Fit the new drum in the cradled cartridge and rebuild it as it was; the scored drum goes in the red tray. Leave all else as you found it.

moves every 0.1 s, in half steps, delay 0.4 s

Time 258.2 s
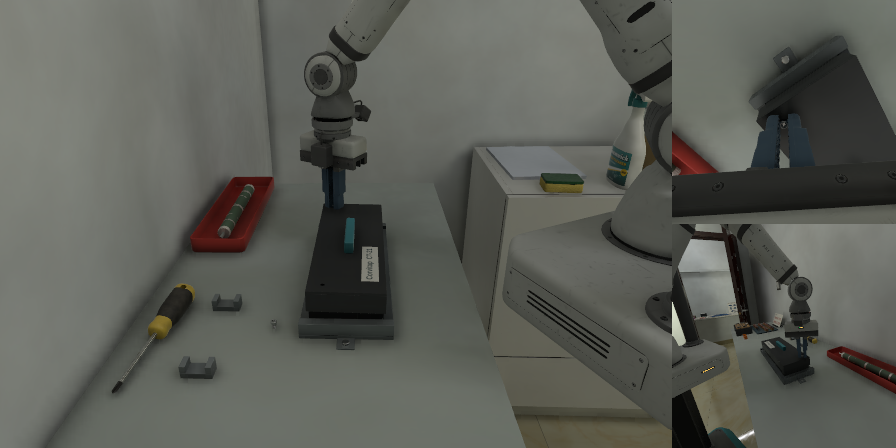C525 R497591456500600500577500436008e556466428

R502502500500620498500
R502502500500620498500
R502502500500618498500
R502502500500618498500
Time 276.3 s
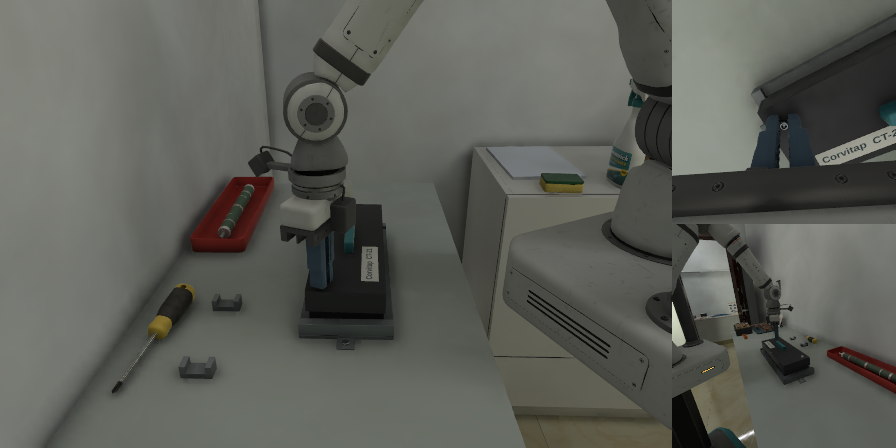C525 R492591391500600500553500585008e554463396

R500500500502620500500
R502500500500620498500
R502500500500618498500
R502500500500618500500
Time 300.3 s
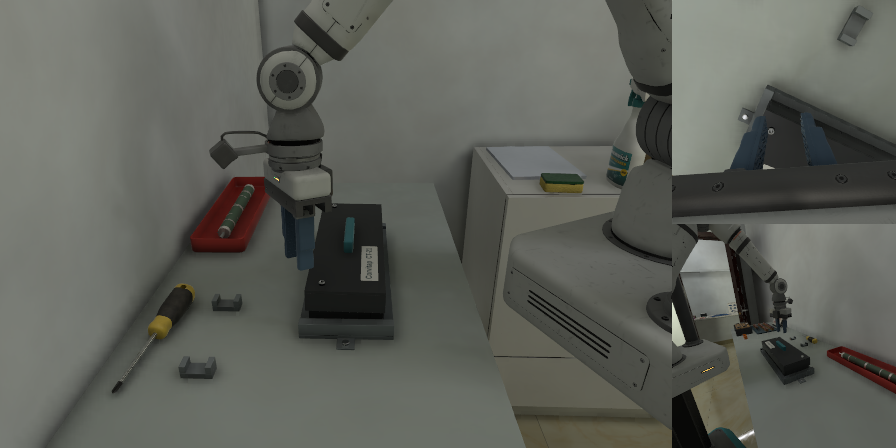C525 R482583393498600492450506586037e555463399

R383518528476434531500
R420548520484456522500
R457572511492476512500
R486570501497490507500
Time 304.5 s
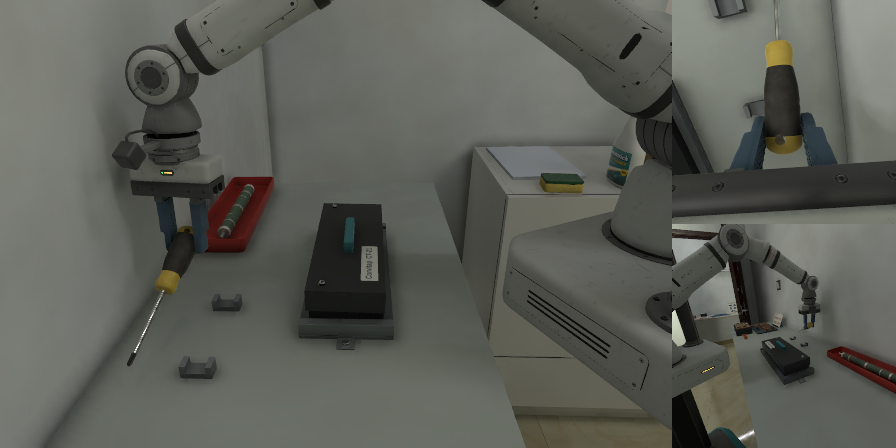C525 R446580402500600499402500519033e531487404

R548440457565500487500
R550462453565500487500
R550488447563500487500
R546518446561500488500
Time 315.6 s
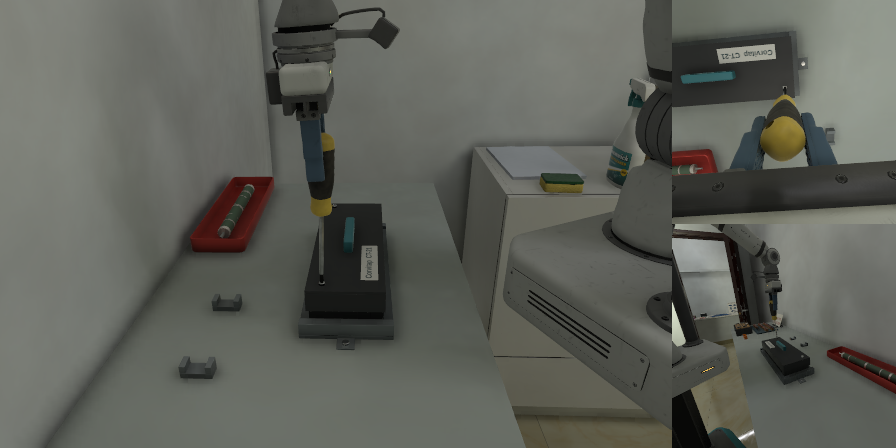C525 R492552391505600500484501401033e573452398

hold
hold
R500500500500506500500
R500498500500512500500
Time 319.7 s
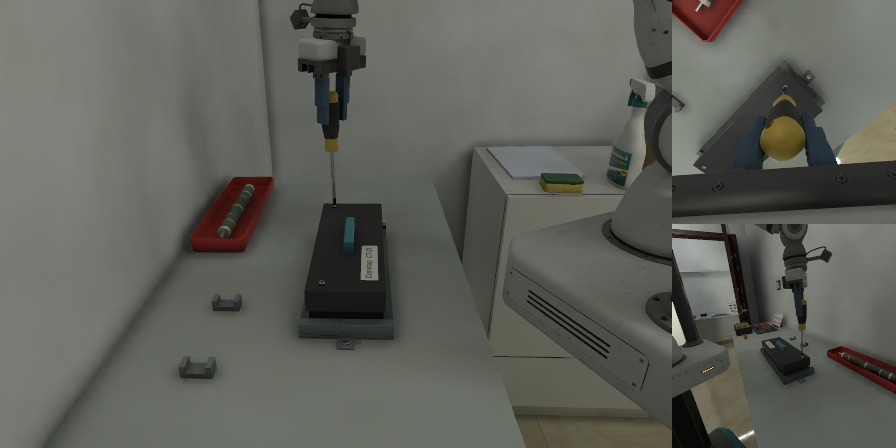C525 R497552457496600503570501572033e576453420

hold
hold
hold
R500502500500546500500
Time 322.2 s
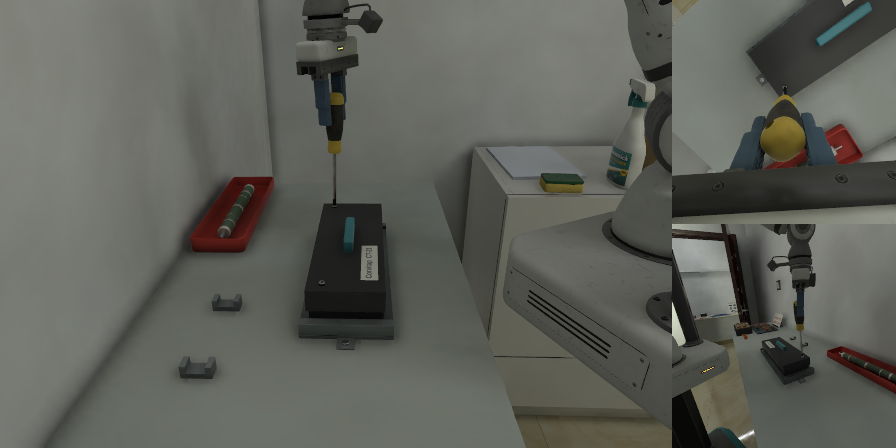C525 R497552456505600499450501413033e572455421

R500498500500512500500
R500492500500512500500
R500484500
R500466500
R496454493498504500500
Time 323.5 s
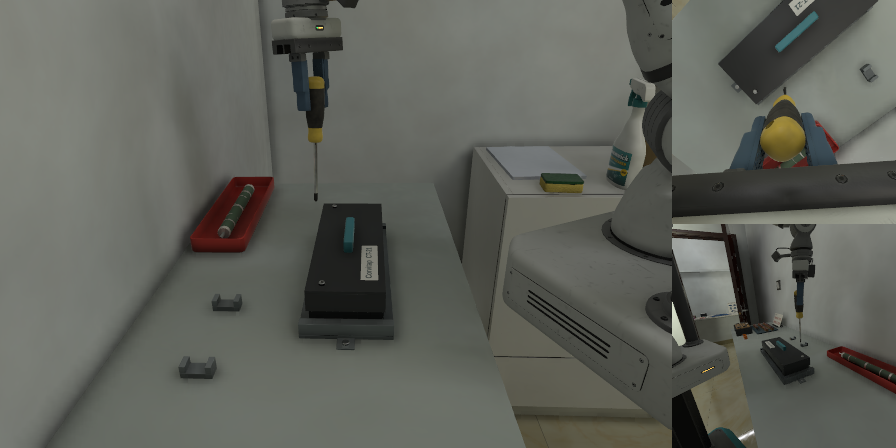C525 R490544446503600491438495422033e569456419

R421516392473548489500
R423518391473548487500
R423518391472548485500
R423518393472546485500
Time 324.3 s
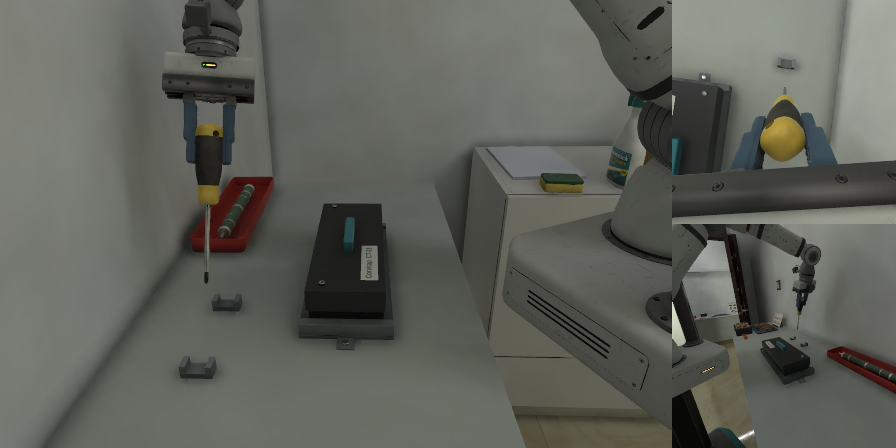C525 R455552398495589456401489490033e546470412

R484584520480502504500
R484582524482500504500
R487566517486500503500
R492544512490502502500
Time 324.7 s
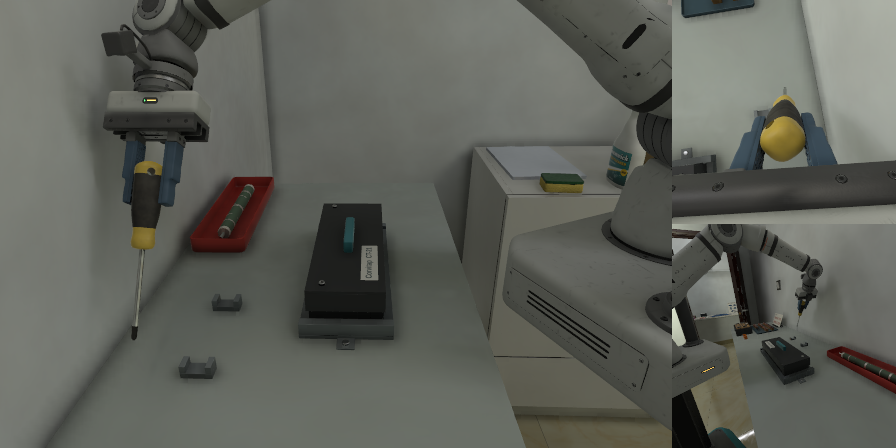C525 R442559382492581442401500514033e535482409

R497522507
hold
hold
hold
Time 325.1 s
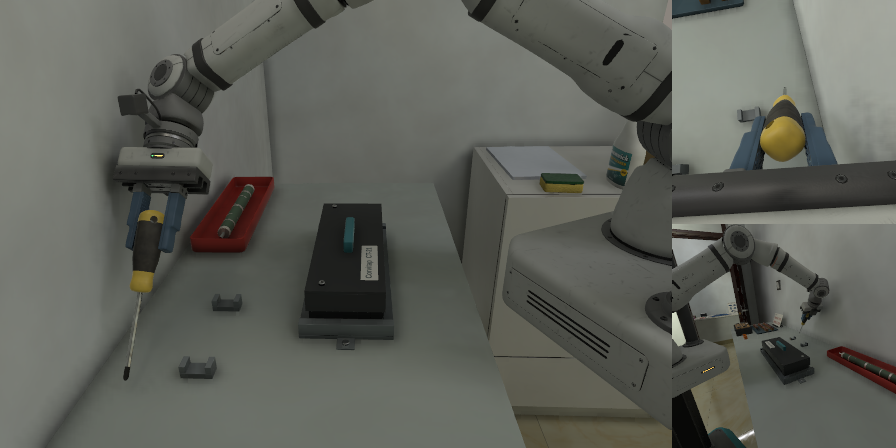C525 R439576386490572432401500515033e528493414

hold
hold
R502512510502500500508
R502526520504500499500
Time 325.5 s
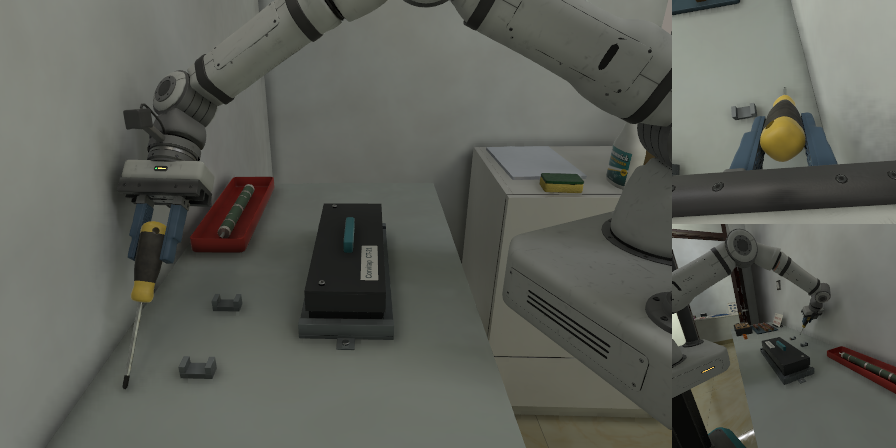C525 R438578387489571430401500516033e527495415

R503544534508500498500
R503558542512500498500
R504564542514498497500
R505564536514498497500
R504560528512500500500
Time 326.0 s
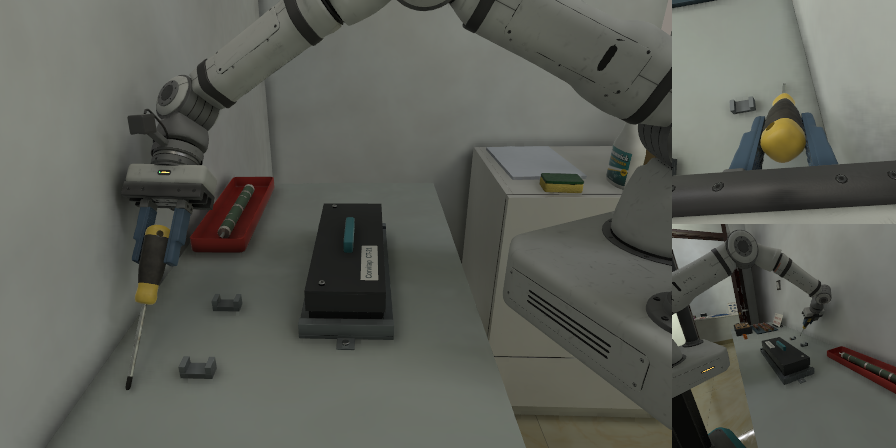C525 R438582389489572431401500516033e527496416

R502552522510500500500
R504544518508500498500
R502536512508500498500
R502532510
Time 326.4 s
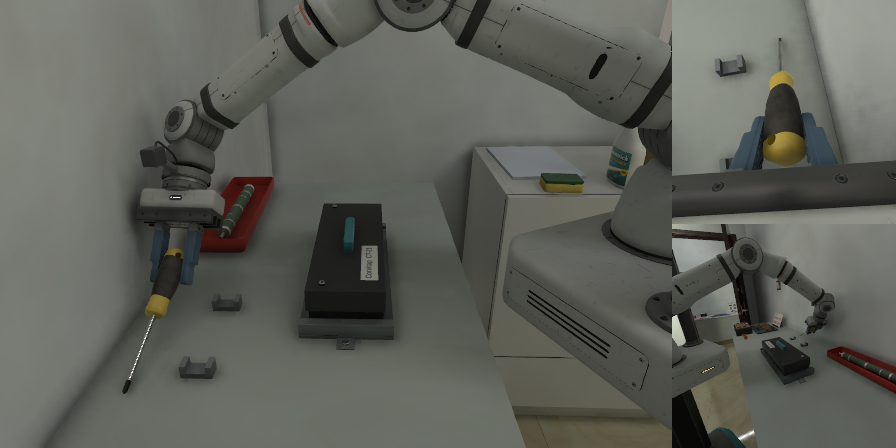C525 R439595397491578438401500515033e524502419

R502526508504500499500
R501516504
hold
R502500500
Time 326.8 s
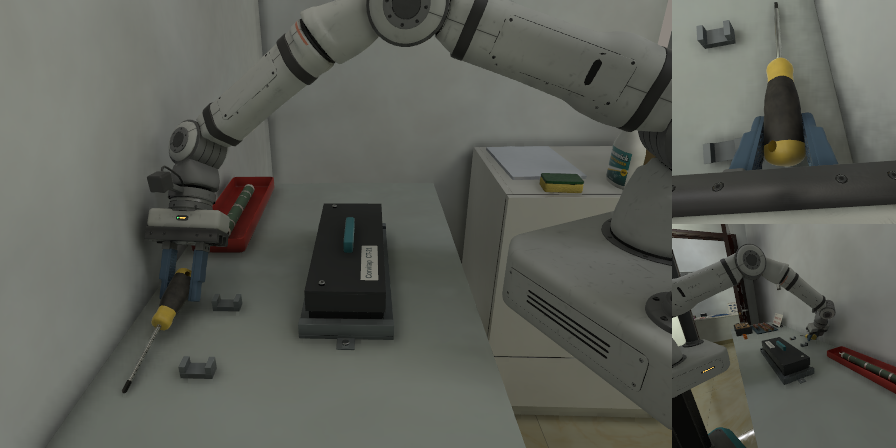C525 R440604401491581442401500515033e523506419

hold
R500500500500500500513
hold
hold
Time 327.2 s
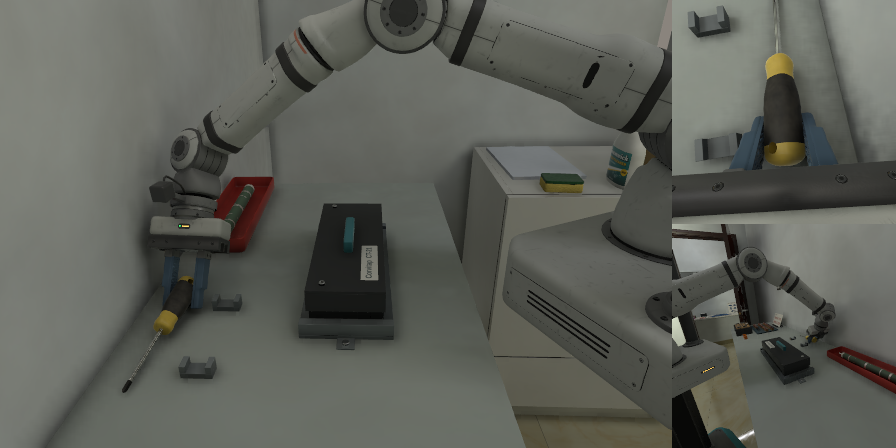C525 R440607401492582443401500515033e522508420

hold
R500496500
R500484500
R502468500
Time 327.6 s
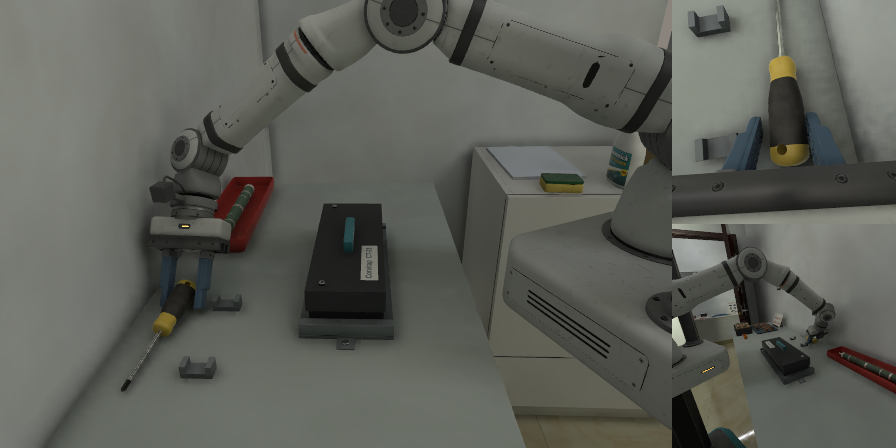C525 R440607401492582443401500515046e522508420

R504440501504500499500
R509416502510500500500
R525412503524500497500
R542424504538500494500
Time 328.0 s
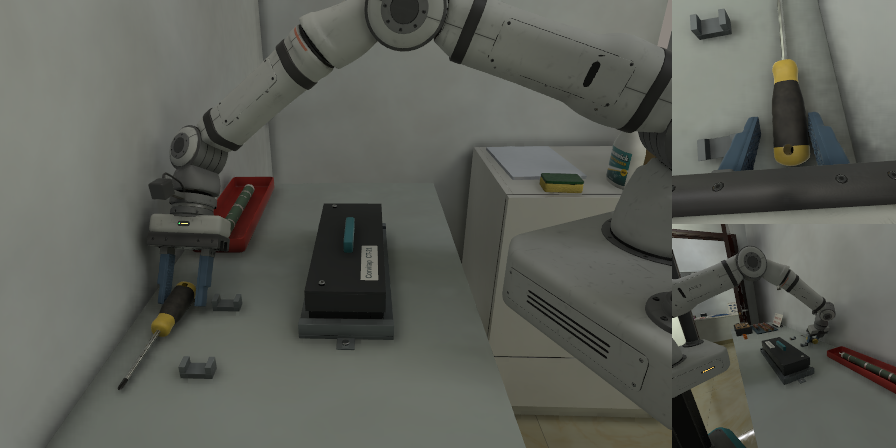C525 R440605402492582443401500515046e522507420

R550434506545500493500
R551438510549500492500
R551440510549500492500
R547444509545500493500
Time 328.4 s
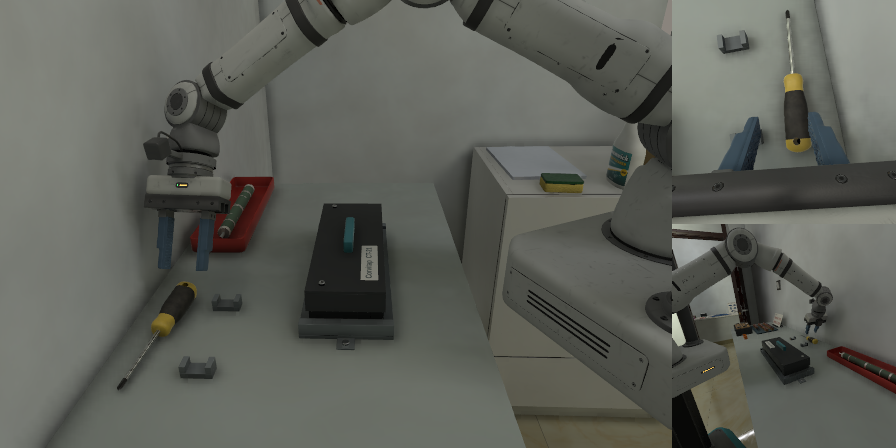C525 R443589402493588453401500515046e527495417

R538456507535500493500
R526472505524500495500
R511488504514500497500
R504496501
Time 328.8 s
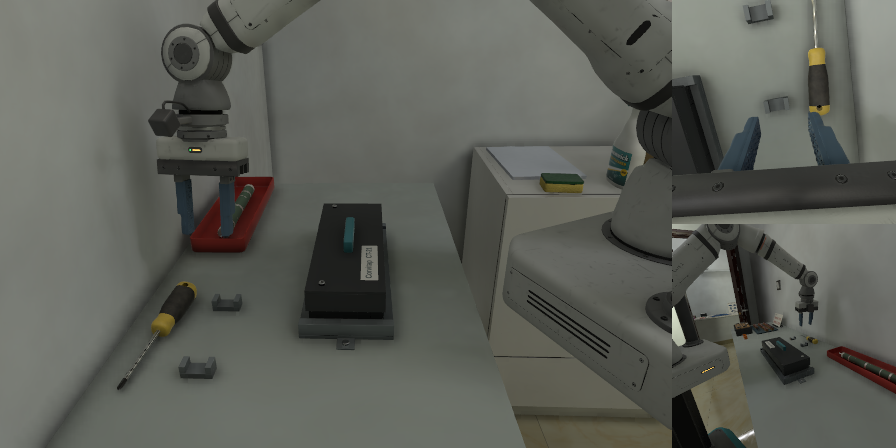C525 R454576404497599485401499516046e538478408

hold
hold
hold
hold
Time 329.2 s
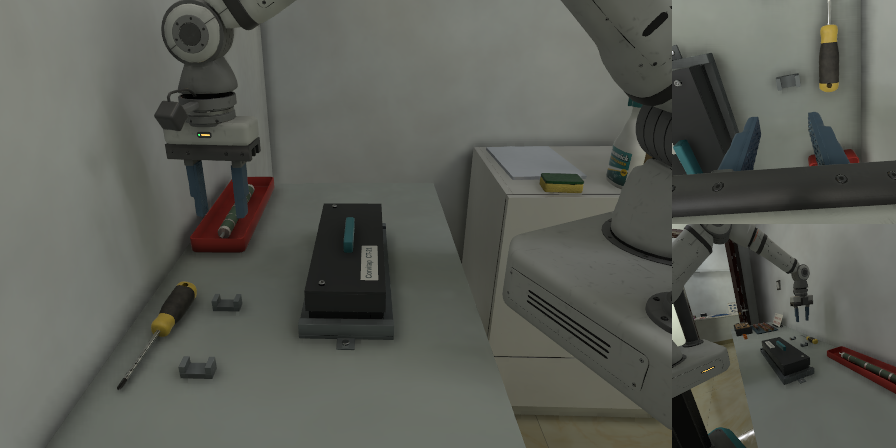C525 R458571405499600500401499516046e543473403

hold
hold
hold
hold
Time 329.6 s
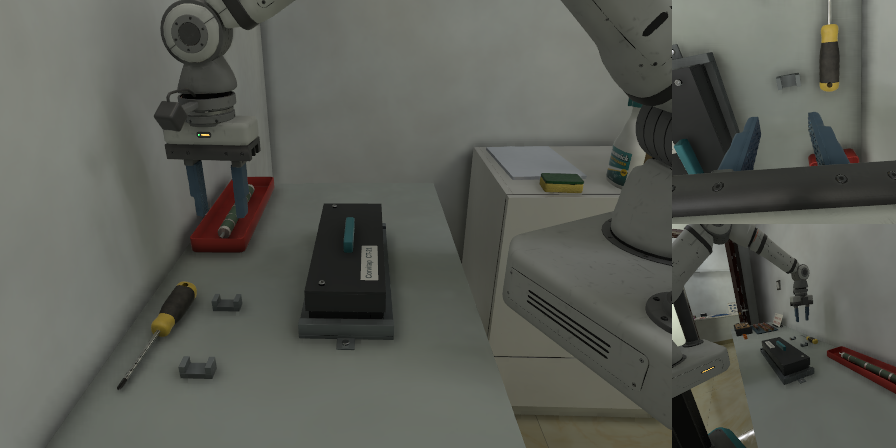C525 R458571405500600501401500516046e543473403

hold
hold
hold
hold
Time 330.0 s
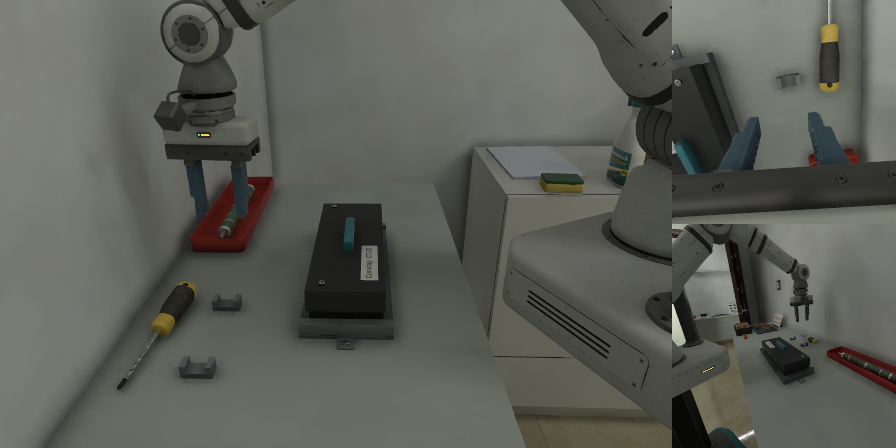C525 R458571405500600500401500516046e543473403

done
